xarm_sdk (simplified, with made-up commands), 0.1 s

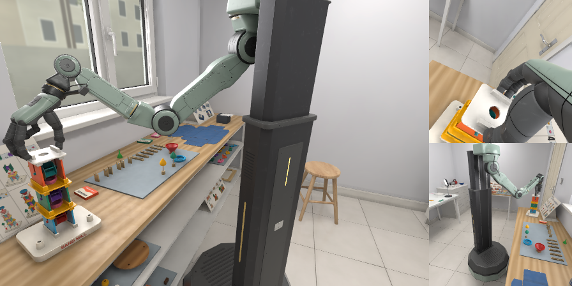R 206 680 315, 0 1 -100, -37 93 0, 70, tips 20 12 149, 30 100 150, 8 102 150, -14 52 67. Base. Camera -619 633 595, 76 -55 -35, -57 -82 4
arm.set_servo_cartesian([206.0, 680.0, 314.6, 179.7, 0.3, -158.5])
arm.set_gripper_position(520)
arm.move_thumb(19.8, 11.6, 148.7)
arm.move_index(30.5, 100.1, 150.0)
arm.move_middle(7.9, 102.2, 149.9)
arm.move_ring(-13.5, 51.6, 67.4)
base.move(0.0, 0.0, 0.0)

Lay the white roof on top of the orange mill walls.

arm.set_servo_cartesian([206.0, 679.3, 304.4, 179.7, 0.3, -158.6])
arm.set_gripper_position(409)
arm.move_thumb(20.3, 23.0, 148.4)
arm.move_index(29.9, 94.1, 149.9)
arm.move_middle(7.9, 95.0, 148.9)
arm.move_ring(-13.5, 50.7, 67.9)
base.move(0.3, 0.0, 0.0)
